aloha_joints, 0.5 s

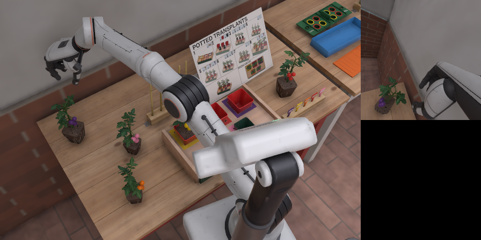R joints -22 52 48 13 54 -58, 799 404 1091, 5 6 -100, 60 80 8, 27, tips 21 33 177, 21 101 178, 9 62 105, -14 57 93, -30 55 85. Torso joints 595. Base. Camera -211 353 2119, 54 -22 -82, -37 -93 0
[-0.387, 0.900, 0.843, 0.234, 0.941, -1.019, 0.20, 0.021, 0.033, 0.177, 0.021, 0.101, 0.178, 0.009, 0.062, 0.105, -0.014, 0.057, 0.093, -0.030, 0.055, 0.085, 0.595, 0.000, 0.000, 0.000]

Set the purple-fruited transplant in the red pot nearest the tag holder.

[-0.472, 0.792, 1.100, 0.307, 0.739, -0.958, 0.20, 0.021, 0.033, 0.177, 0.021, 0.101, 0.178, 0.008, 0.062, 0.105, -0.014, 0.056, 0.093, -0.030, 0.055, 0.084, 0.595, 0.000, 0.000, 0.000]
